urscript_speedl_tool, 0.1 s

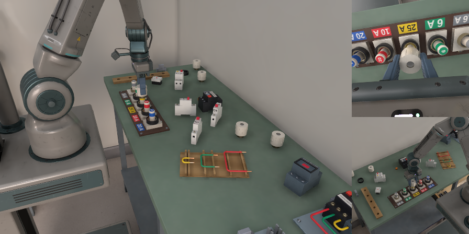R -135 488 1011, 0 100 0, -30 0 96, 38. Base. Camera 1378, 0 52 85, 100 0 0

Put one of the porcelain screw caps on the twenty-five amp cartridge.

speedl(in_tool([0.003, 0.002, 0.044, 0.00, 0.00, 0.00]), a=5)
rq_move(190)
set_base([0.000, 0.000, 0.00])
